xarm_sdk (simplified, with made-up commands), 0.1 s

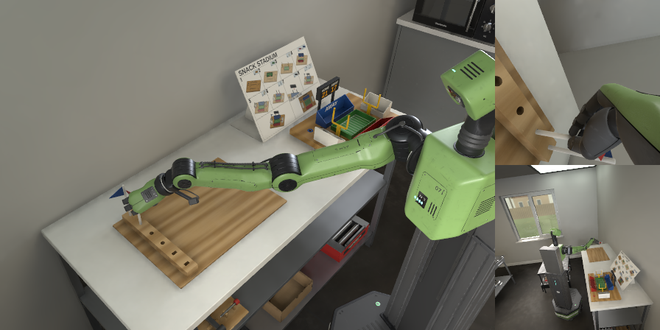R 770 -474 972, 18 -66 -73, 96 28 -1, 1, tips 16 38 124, 21 54 125, 4 53 126, -13 54 122. Base. Camera 868 488 1917, -33 -68 -65, -90 44 0
arm.set_servo_cartesian([769.8, -473.6, 972.2, -179.3, 42.8, 106.5])
arm.set_gripper_position(5)
arm.move_thumb(15.6, 38.2, 123.8)
arm.move_index(20.8, 53.9, 124.7)
arm.move_middle(4.0, 53.5, 125.8)
arm.move_ring(-12.8, 54.3, 121.7)
base.move(0.0, 0.0, 0.0)

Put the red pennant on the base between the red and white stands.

arm.set_servo_cartesian([769.8, -473.8, 981.0, -179.3, 42.9, 106.4])
arm.set_gripper_position(0)
arm.move_thumb(15.5, 46.5, 121.3)
arm.move_index(20.3, 48.9, 122.9)
arm.move_middle(4.2, 48.7, 123.7)
arm.move_ring(-11.9, 52.4, 120.7)
base.move(-0.1, 0.0, 0.0)
